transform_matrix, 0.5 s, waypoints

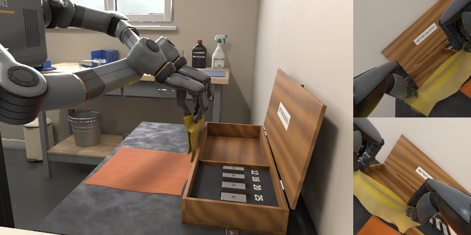R 616 6 136, 19 1 -98, 98 1 19, 0, tips 16 32 123, 23 45 123, 6 45 123, -13 48 121. L 626 179 135, 18 -2 -98, -97 13 -18, 0, tips 15 -35 126, 24 -47 124, 6 -48 124, -13 -48 121. Base. Camera 652 -823 368, -10 96 -27, 99 11 1
right matrix: -0.007 0.982 0.190 0.616 1.000 0.006 0.005 0.006 0.004 0.190 -0.982 0.136; gripper: 0.000; thumb: 0.016 0.032 0.123; index: 0.023 0.045 0.123; middle: 0.006 0.045 0.123; ring: -0.013 0.048 0.121
left matrix: -0.133 -0.974 0.183 0.626 -0.991 0.132 -0.018 0.179 -0.007 -0.184 -0.983 0.135; gripper: 0.000; thumb: 0.015 -0.035 0.126; index: 0.024 -0.047 0.124; middle: 0.006 -0.048 0.124; ring: -0.013 -0.048 0.121
base: 0.000 0.000 0.000

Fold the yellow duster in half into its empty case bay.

right matrix: -0.007 0.969 0.248 0.693 1.000 0.007 0.000 0.000 -0.001 0.248 -0.969 0.098; thumb: 0.020 0.058 0.113; index: 0.022 0.032 0.117; middle: 0.006 0.040 0.120; ring: -0.013 0.047 0.121
left matrix: -0.137 -0.963 0.233 0.702 -0.990 0.135 -0.026 0.174 -0.006 -0.235 -0.972 0.096; thumb: 0.021 -0.072 0.110; index: 0.023 -0.032 0.117; middle: 0.006 -0.039 0.120; ring: -0.012 -0.048 0.121
base: 0.000 0.000 0.001
